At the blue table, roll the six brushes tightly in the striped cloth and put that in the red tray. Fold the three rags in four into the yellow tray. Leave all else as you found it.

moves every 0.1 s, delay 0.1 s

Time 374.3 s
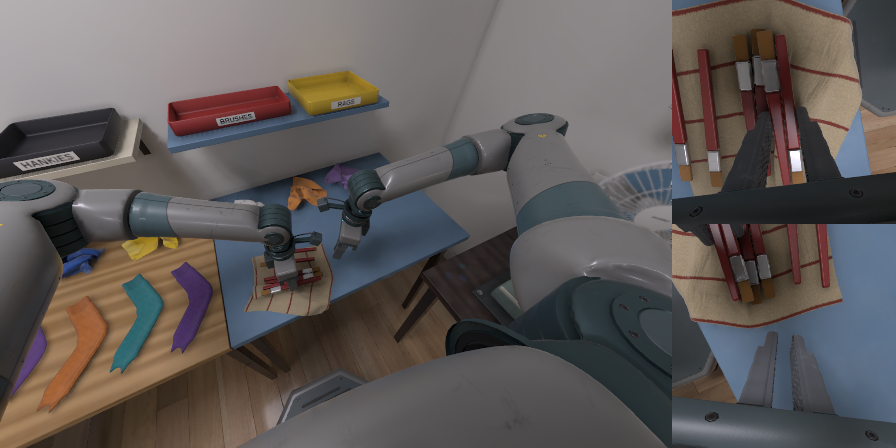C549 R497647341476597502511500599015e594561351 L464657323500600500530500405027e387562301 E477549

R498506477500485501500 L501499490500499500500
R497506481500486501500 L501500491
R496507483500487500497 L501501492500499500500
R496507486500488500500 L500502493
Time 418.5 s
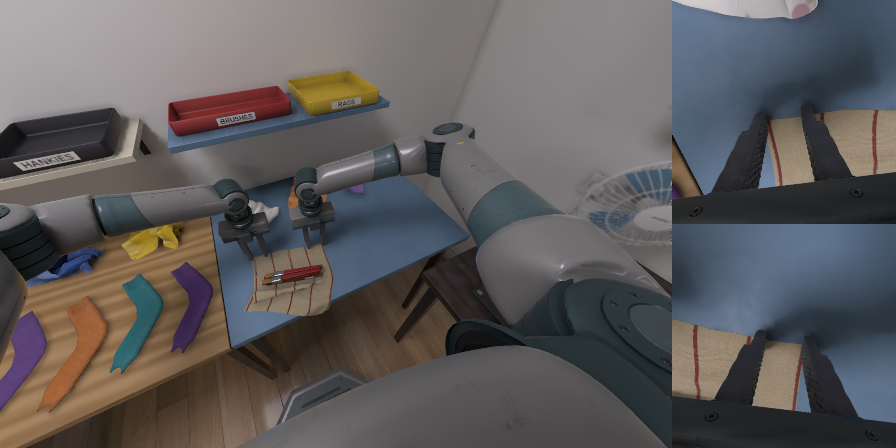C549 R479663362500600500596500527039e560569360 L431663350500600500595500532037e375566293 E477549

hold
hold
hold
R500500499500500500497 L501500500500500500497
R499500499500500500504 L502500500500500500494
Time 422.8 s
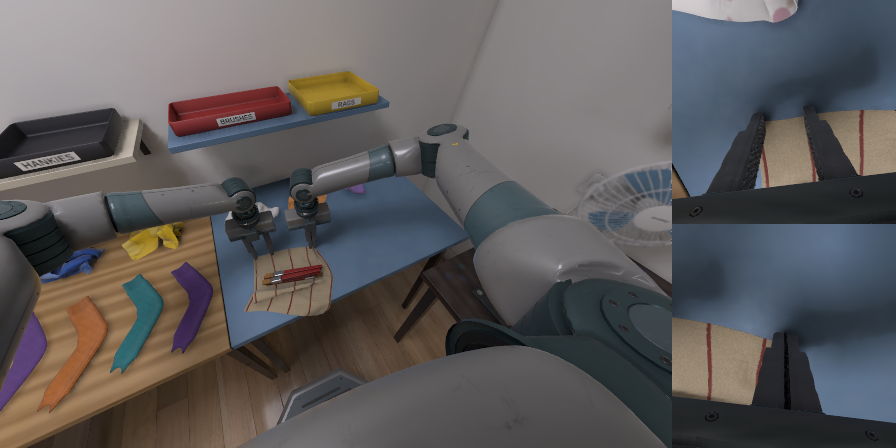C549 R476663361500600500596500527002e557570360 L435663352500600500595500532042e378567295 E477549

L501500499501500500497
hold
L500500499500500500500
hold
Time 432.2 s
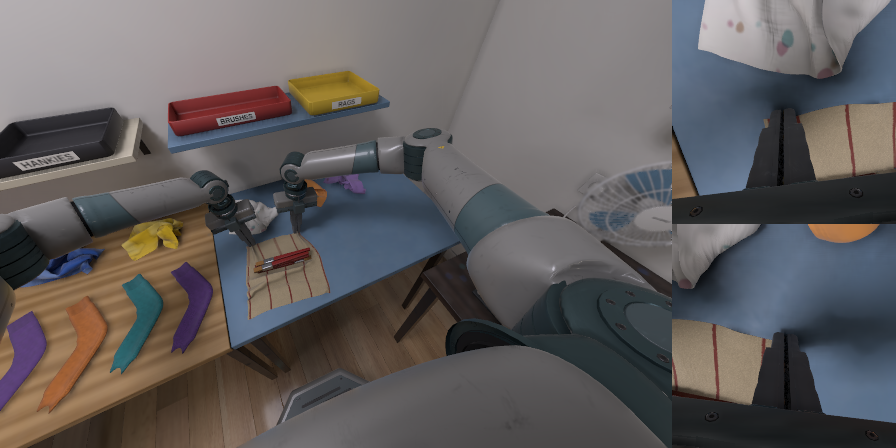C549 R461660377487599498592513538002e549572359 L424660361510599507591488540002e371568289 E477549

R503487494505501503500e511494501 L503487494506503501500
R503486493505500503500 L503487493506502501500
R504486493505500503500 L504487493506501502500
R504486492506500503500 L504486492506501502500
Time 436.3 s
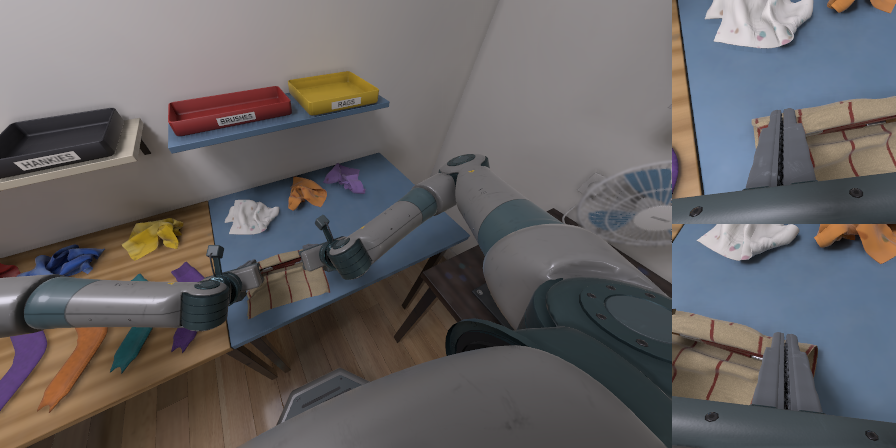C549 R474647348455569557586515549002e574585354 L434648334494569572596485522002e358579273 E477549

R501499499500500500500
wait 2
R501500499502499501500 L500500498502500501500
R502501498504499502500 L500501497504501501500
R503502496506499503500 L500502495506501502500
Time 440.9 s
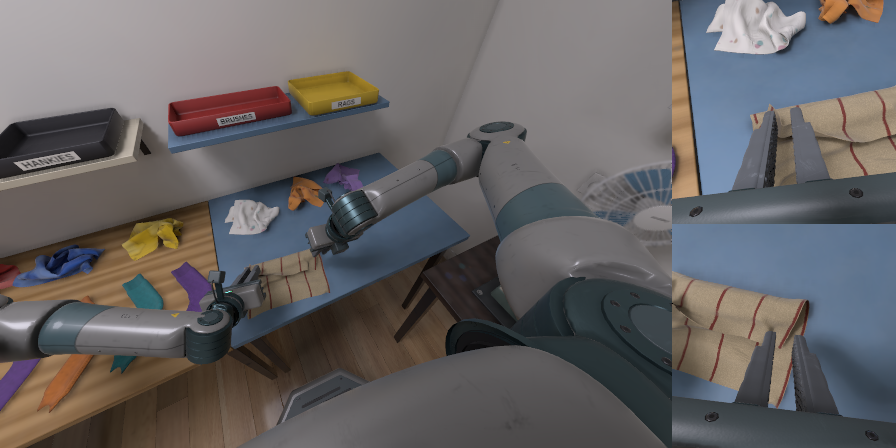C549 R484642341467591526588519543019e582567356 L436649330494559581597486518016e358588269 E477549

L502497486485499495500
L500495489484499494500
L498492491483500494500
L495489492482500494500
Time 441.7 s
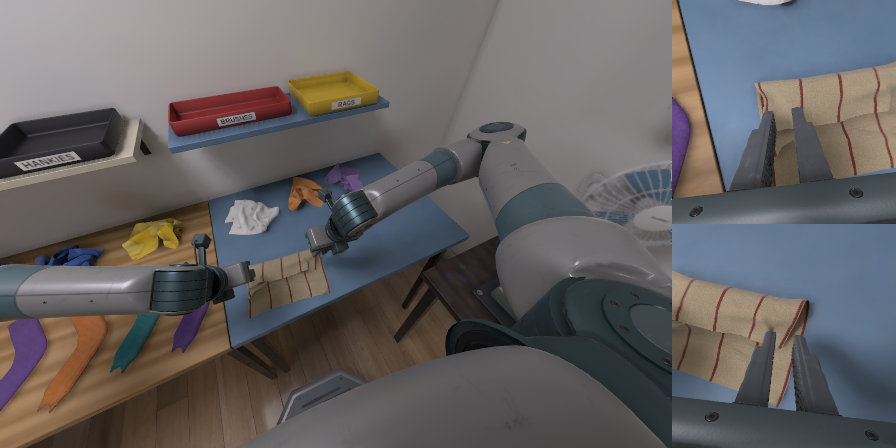C549 R484642341467591526588519543019e582567356 L434645323502586551595482526019e353567269 E477549

L498494497
hold
hold
hold
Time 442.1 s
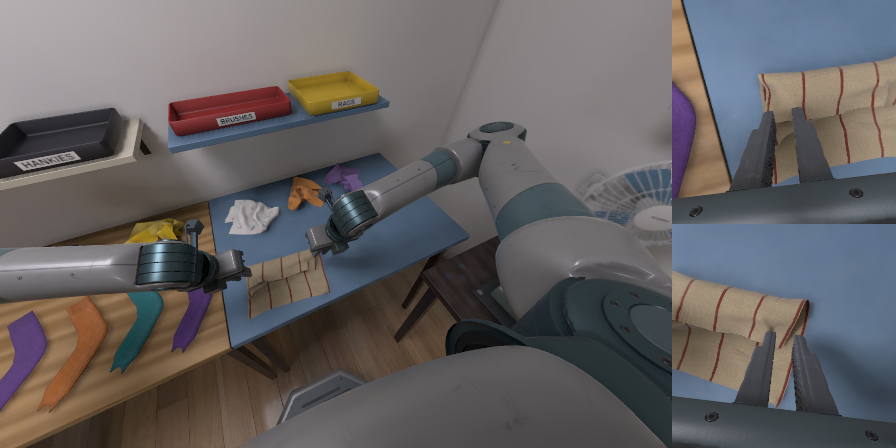C549 R484642341467591526588519543019e582567356 L433642322506591542594480529019e351561268 E477549

hold
hold
L501500498
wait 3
R498499499500496499503 L499499501500504500503
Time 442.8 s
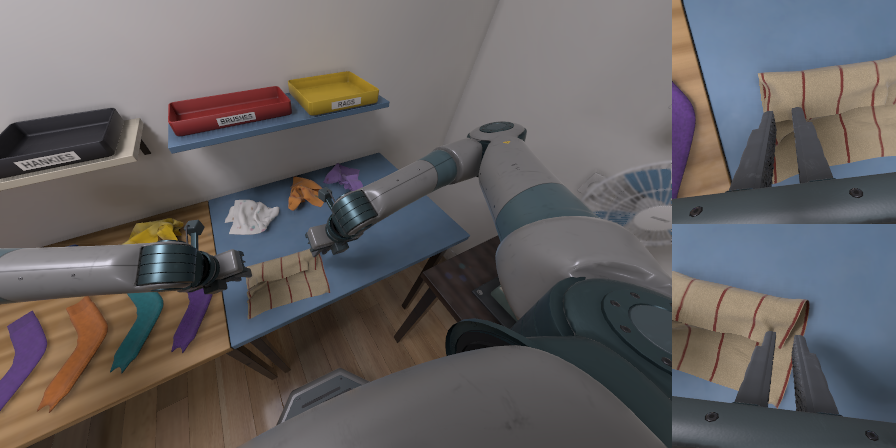C549 R484642341467591526588519543019e582567356 L433642322506591542594480529019e351561268 E477549

R496499499501492498506e496493502 L498499502500508500505
R494499500501489498500e496491502 L497499503499511500500
R494499500501487497503e496488503 L497499503499513500503
R493499500501485497500 L496499504499515500500
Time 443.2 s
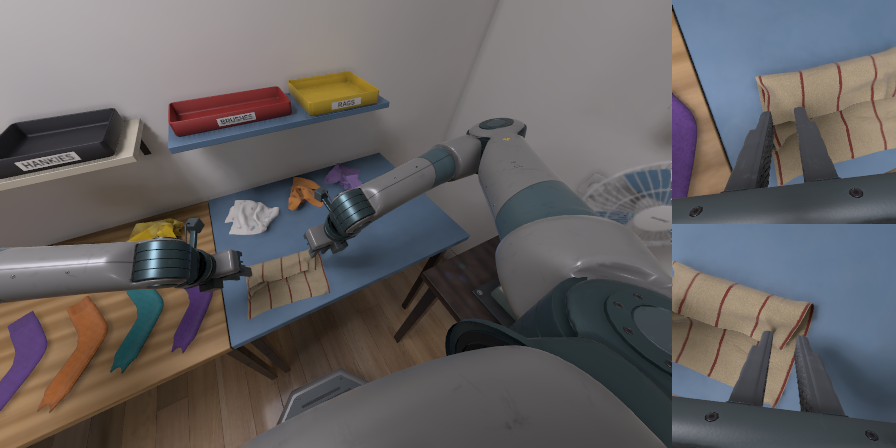C549 R482642341467591524584517552028e581565356 L433642323510591540596481520027e350559267 E477549

R492499500501484497504 L495499504499516500503
R491500501502483497500 L495499504499517500500
R491500501502482497504 L495499504499518499504
R491500501502481496500e496494503 L495499505498520499500e497484494
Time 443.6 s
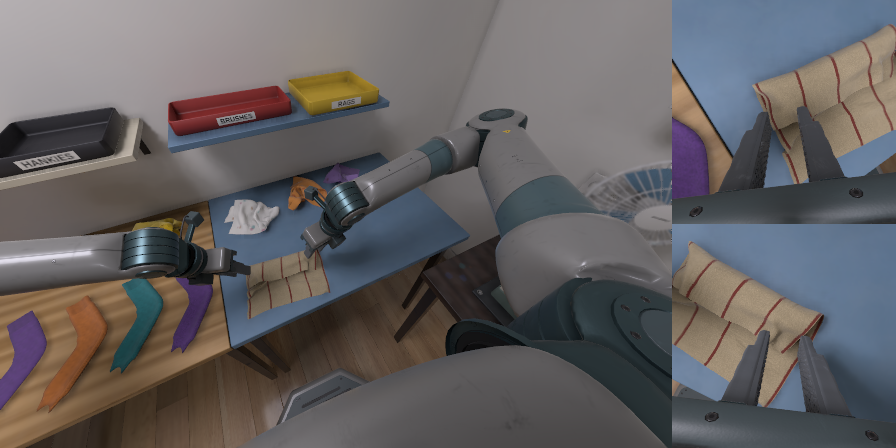C549 R479642342466592519572513568036e580561357 L431642325518591536598481500034e347555263 E477549

R491499501501480496504e489486504 L494499505498521499503e498483498
R491500500501479495500 L494499506499521500500e499482499
R491500501502479495504 L493499505499521500504e501487500
R490500501502478496500 L494498505499522500500e501490502
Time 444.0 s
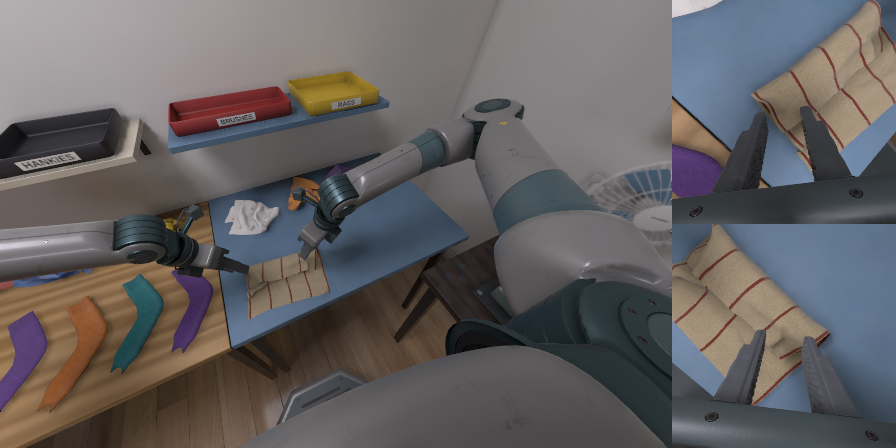C549 R476642342467594512553508584044e576557358 L429643327527592528595480475041e346550261 E477549

R490500501501478496505 L494499505499522500504
R490498502501478496500 L493498505499522500500
R491500501502478495503 L493501504498522500504
R491499501502479496500 L493499504498522499500
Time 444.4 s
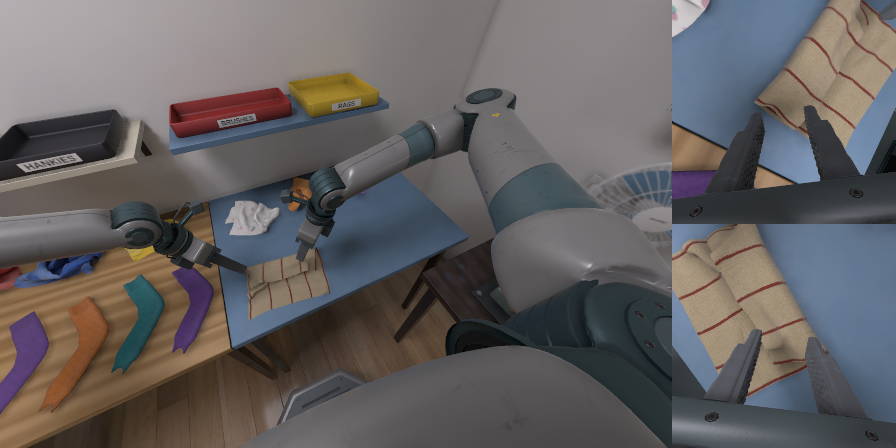C549 R472643343470595504528505596052e571553360 L426643329534592518584479451049e347548262 E477549

R491499501502479496504 L493498504499522499503
R492500501501480496500 L493498504499521499500
R492500501502480496504 L494498504499520500503
R493500501502481496500 L494499503499519500500
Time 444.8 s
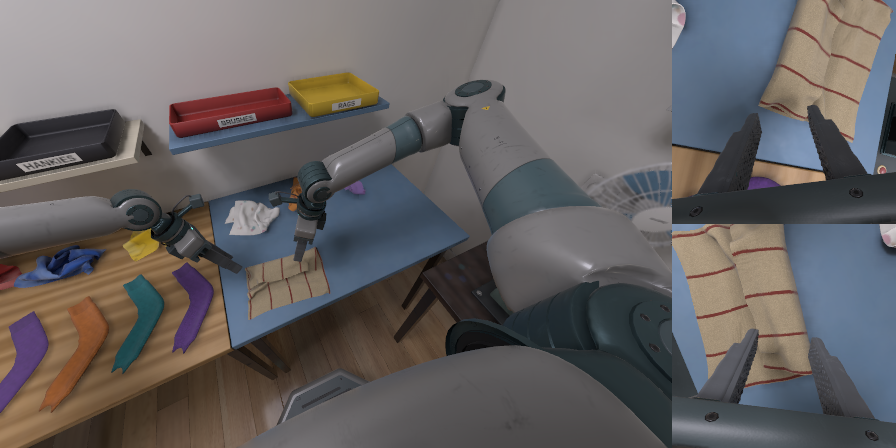C549 R469643344474597499503502600060e564550360 L423643331538592507568477431055e348550263 E477549

R493500501502482496500 L494499503499518500500
R494499502501484497500 L494499503499516500500
R494499501501485497505 L494499503499515500504
R495499501501487497500 L495499502499514500500e507502512
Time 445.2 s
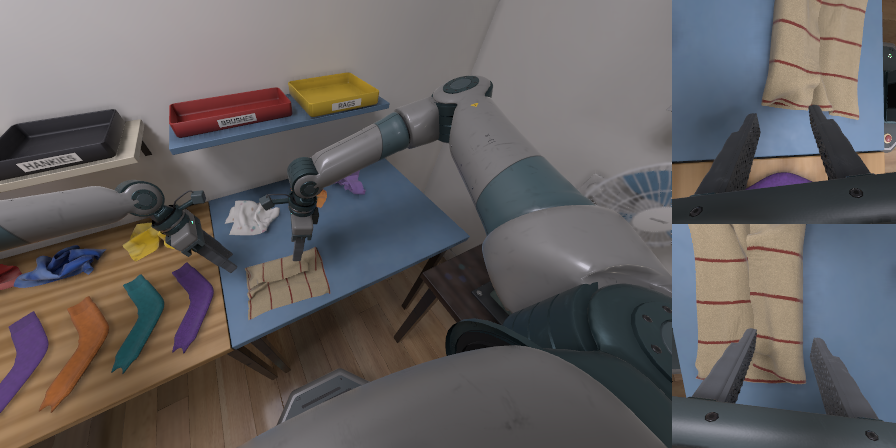C549 R466644344479598496480500598065e558548361 L421643332539592496551475418059e350552267 E477549

R495499501501488498500 L496499502500512500500
R496499501501490498500 L496499502500510500500
R497499500501492499500 L497499501500508500500
R499499499501495499500
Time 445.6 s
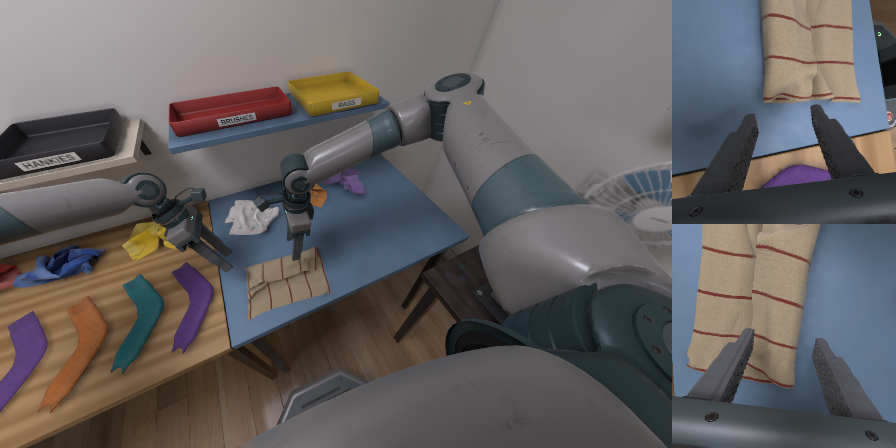C549 R464643345483598494466500594065e554547361 L419642333539592490538474411059e352553270 E477549

hold
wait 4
L500499500
hold
hold
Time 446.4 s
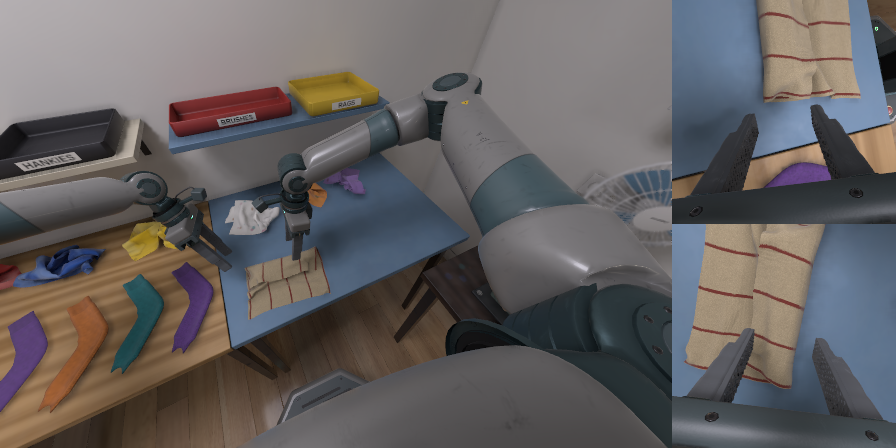C549 R464643345484599494463500593065e553547361 L419642333538592489536474410059e353553271 E477549

hold
R498505499500500500495e493501500
R496511499500501499487
R493516499501502498500
R492518499501502498496
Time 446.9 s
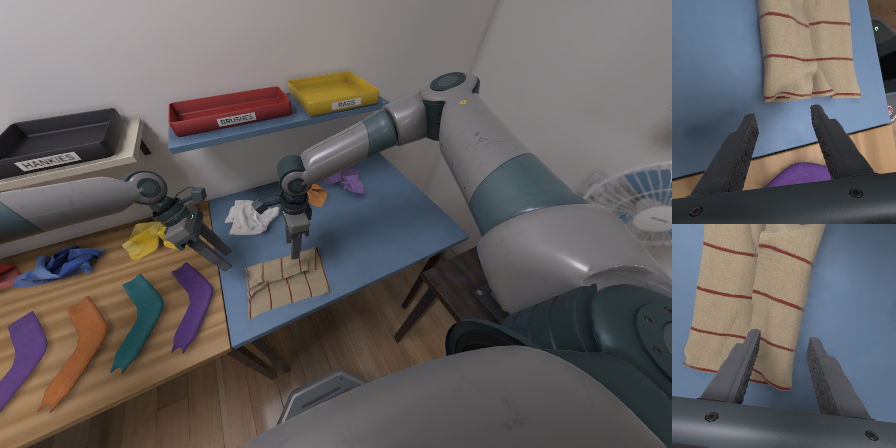C549 R463645345484599494464500593052e551547361 L419642333538592489536474410059e352553271 E477549

R493519498501501498500
R495518498
R497516498
R499513499
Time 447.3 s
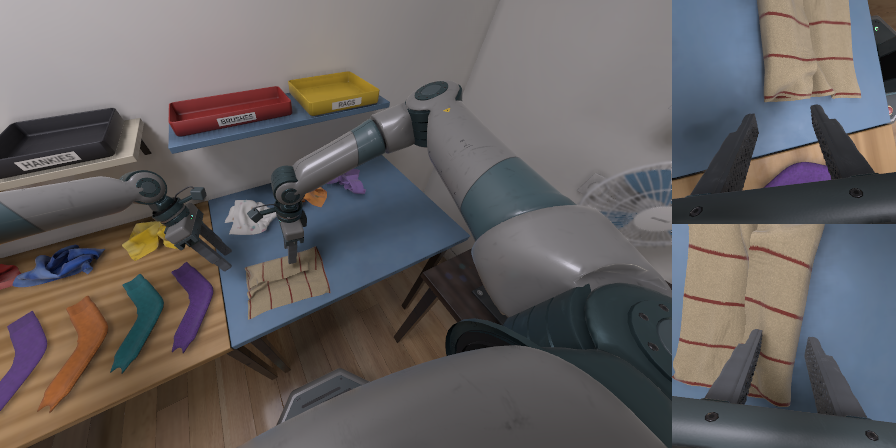C549 R461652345487599495465500594048e546551361 L419642333538592489536474410059e353553271 E477549

R500512499
R500511499
R500510499
R500510499
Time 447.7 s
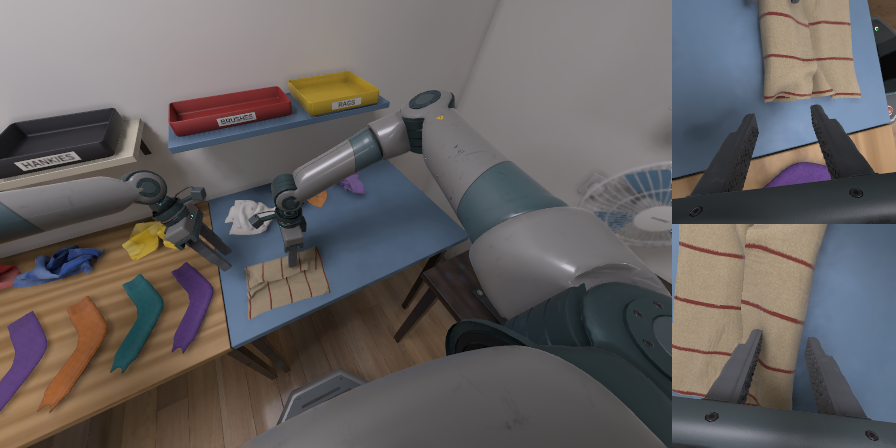C549 R460657345487599495465500594048e545555361 L419642333538592489536474410059e353553271 E477549

R500509499
R500508499
R500506499
R500505499
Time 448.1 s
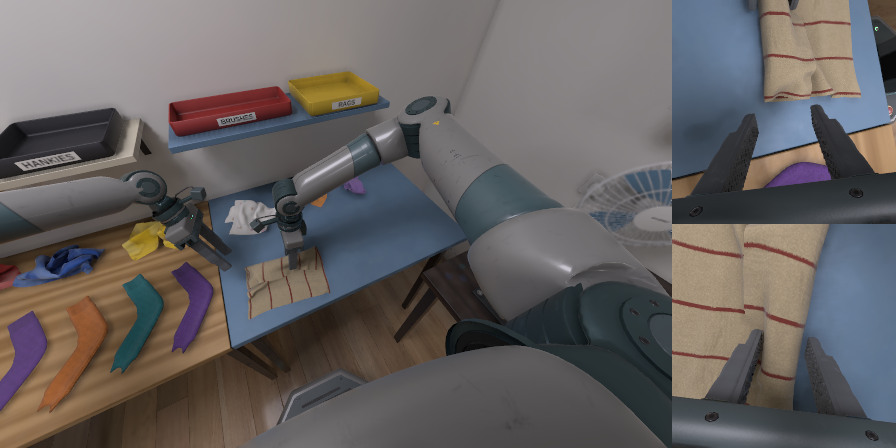C549 R460660345487599495465500594048e544557361 L419642333538592489536474410059e353553270 E477549

hold
hold
hold
R501499499500501500497
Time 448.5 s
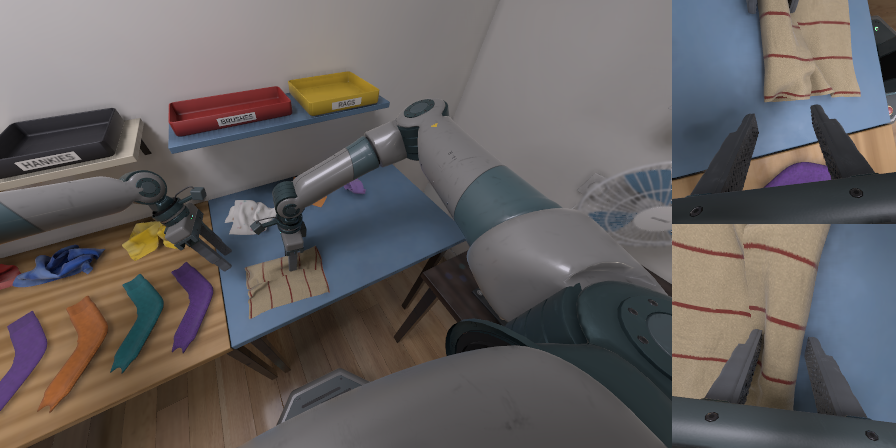C549 R460662345487599495465500594048e543558361 L419642333538592489536474410059e353553271 E477549

hold
hold
hold
R501499499500500500496
R502499498
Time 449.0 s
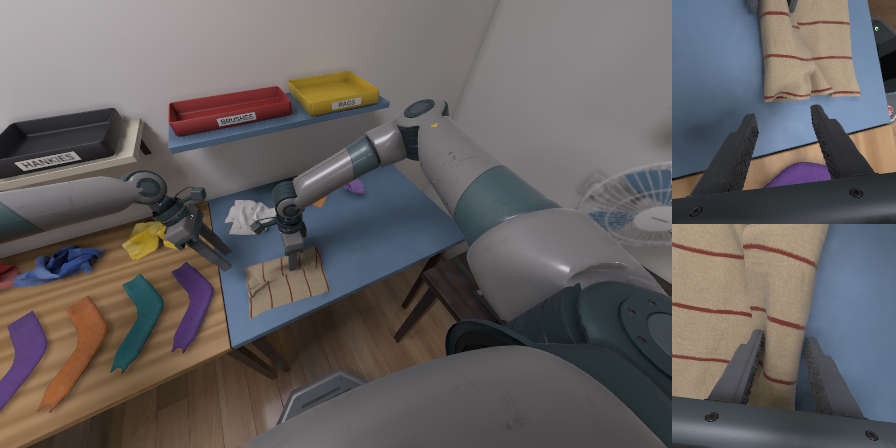C549 R460662344487599495466500594045e544558361 L419642333538592489536474410059e353553271 E477549

R502499498500500500497
hold
hold
hold
R500500500500500500496
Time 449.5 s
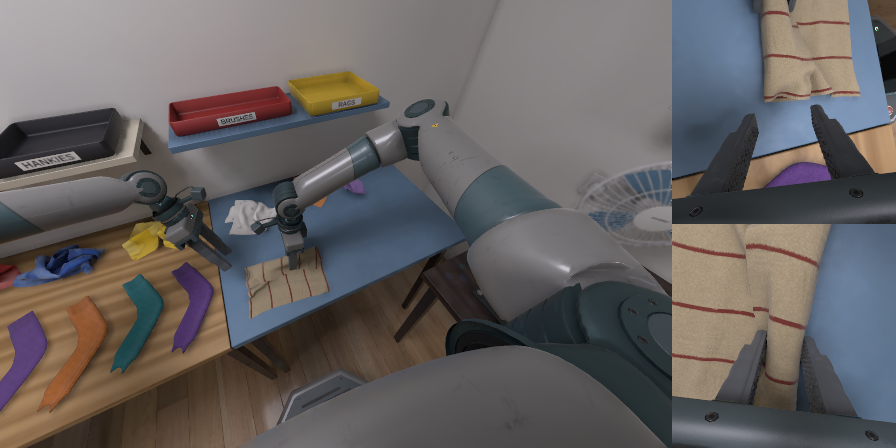C549 R460662344487599495466500594038e544558361 L419642333538592489536474410059e353553271 E477549

hold
R500499499500500500496
R501499499
hold
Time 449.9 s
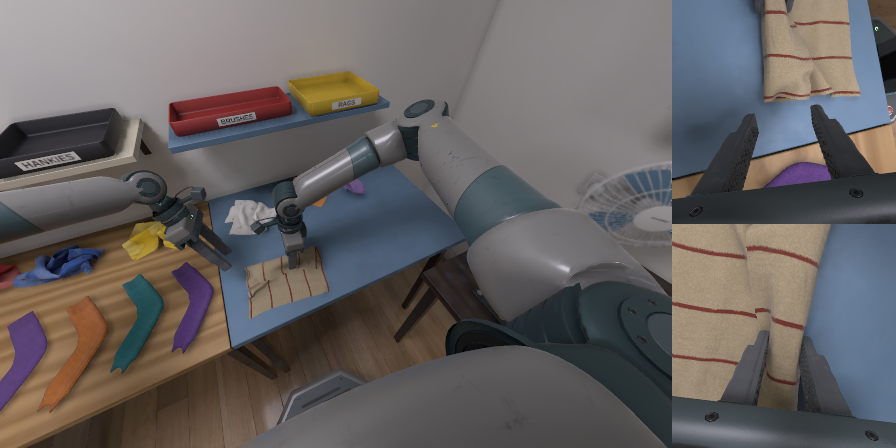C549 R460662344487599495466500594033e544558361 L419642333538592489536474410059e353553271 E477549

hold
R501500499501500500496
hold
hold
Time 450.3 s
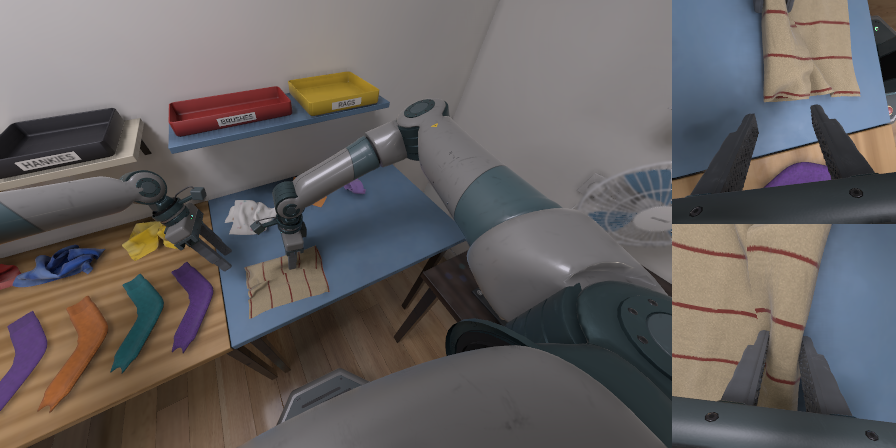C549 R460661344487599495466500594032e544558361 L419642333538592489536474410059e353553271 E477549

hold
R500499500501500501500
R500497501503500502500e499497500
R500495502505500502500e498495500
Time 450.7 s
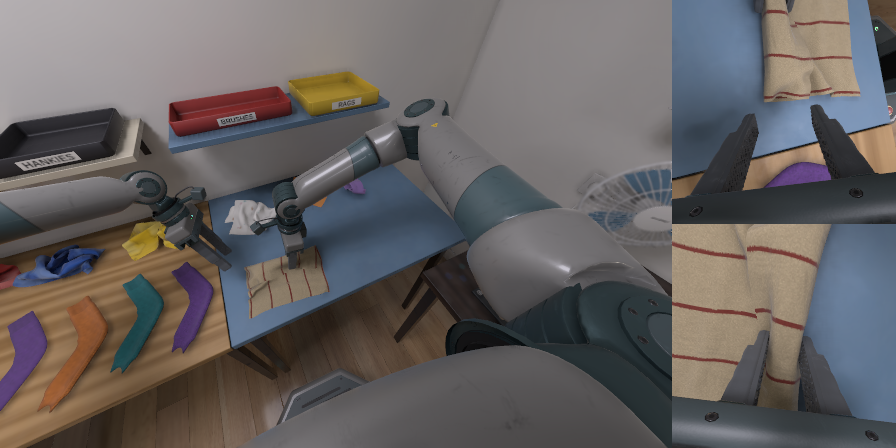C549 R460661344487599496466499594032e543558361 L419642333538592489536474410059e353553271 E477549

R500494503507500503500e499494500
R499493503508500503500 L501498499
R499493503509500503500
R499493503510500504500
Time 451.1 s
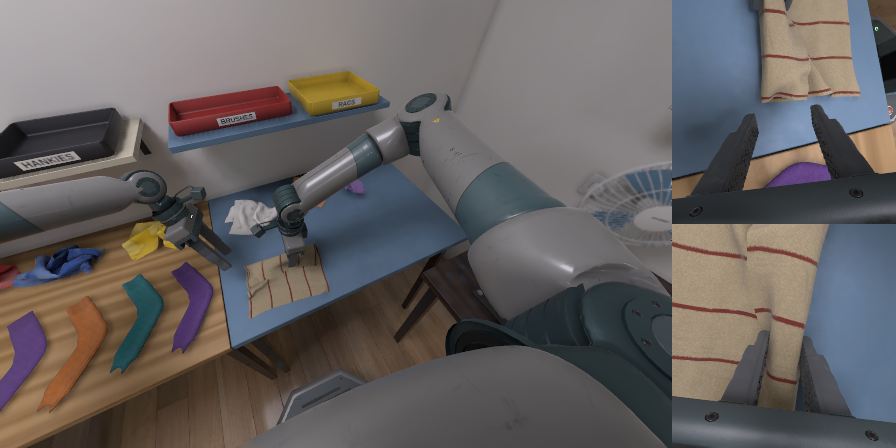C549 R459660346484599505466490594032e544556361 L419642333538592489536474410059e353553271 E477549

R499493504511500504500
R499493505513500505500
R499492506515500506500
R498492505516499506500
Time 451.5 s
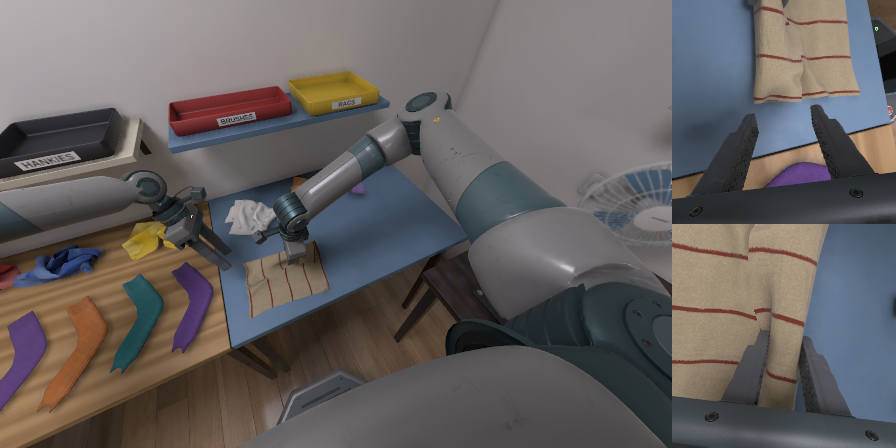C549 R459657347479596519467474591032e544555361 L419642333538592489536474410059e353553270 E477549

R498492505517499506500
R497493505517500507500
R498494505517500507500e494512499
R498494505516500506500
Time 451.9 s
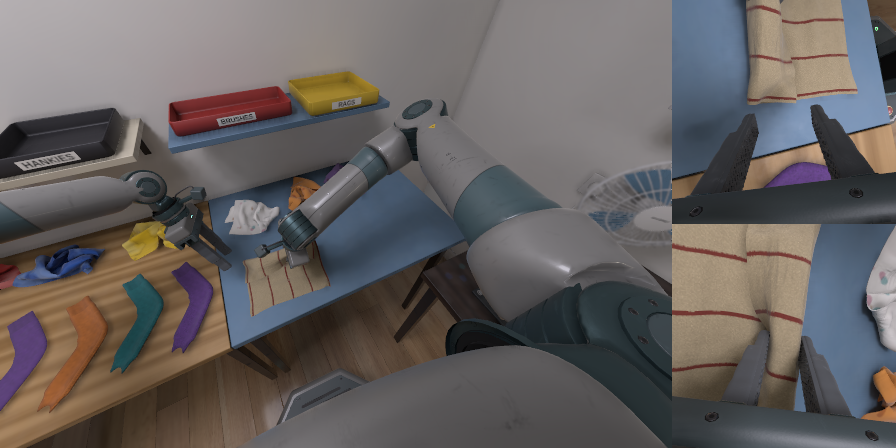C549 R458655350471588539470453583032e543558361 L419642333538592489536474410059e353553271 E477549

R498495505516500506500
R498495505516500506500
R498495504517500506500
R499494504516500506500
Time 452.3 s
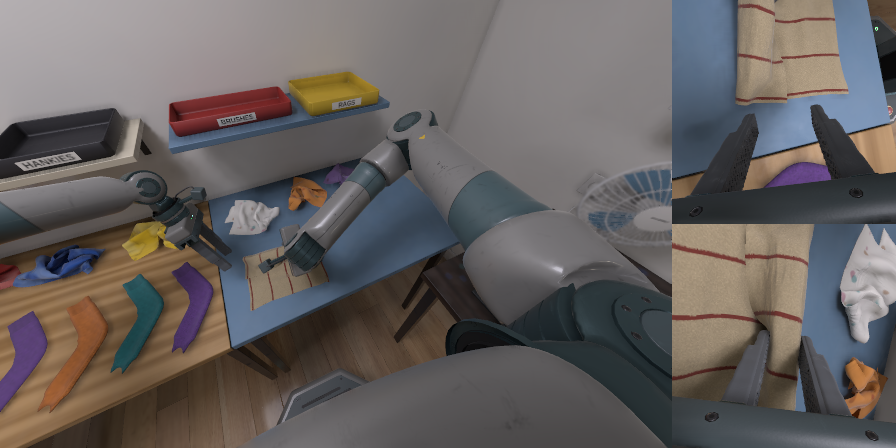C549 R457654352465576555473436572032e541564360 L419642333538592489536474410059e353553271 E477549

R499494504516500506500
R499495503515500506500
R499495502513500506500
R499496502511500505500
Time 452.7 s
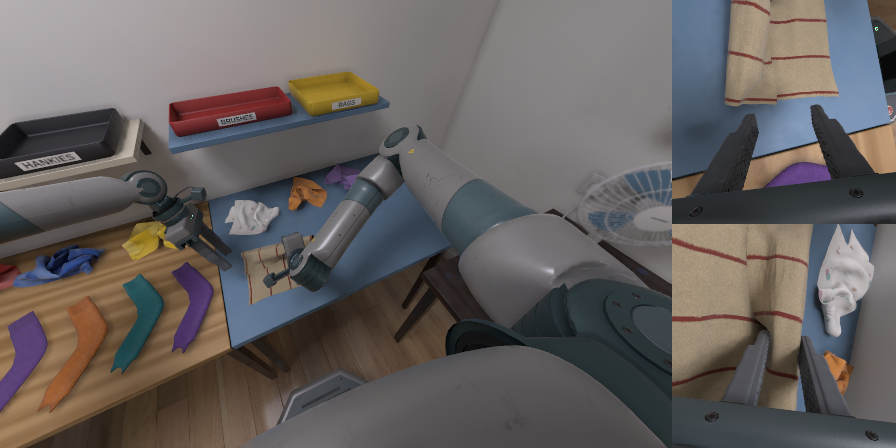C549 R456652353460561568478421558032e537571359 L419642333538592489536474410059e353553271 E477549

R500496502509500503500e498515497
hold
hold
R501499499501500501500
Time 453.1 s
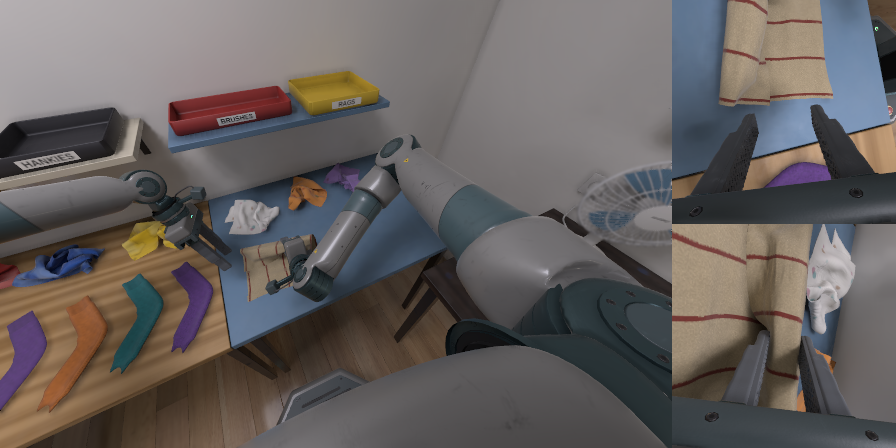C549 R456651354458553574481415550032e536576358 L419642333538592489536474410059e353553271 E477549

hold
hold
hold
hold
L510500508496502501506
